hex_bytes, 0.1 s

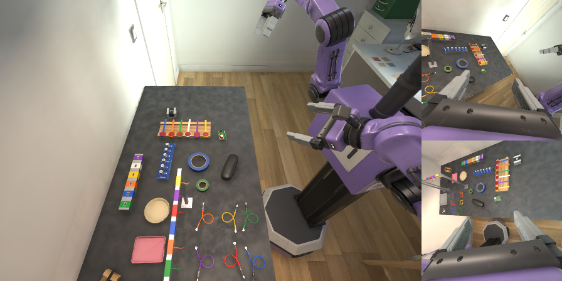R 229 391 928, -40 84 -37, -18 33 93, 94. L 257 398 385, -50 49 71, 60 -39 69, 94. Base. Camera 915, 0 78 62, 100 0 0

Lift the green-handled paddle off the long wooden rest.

80080080080080080000080080080080080080000097F7FD7C4
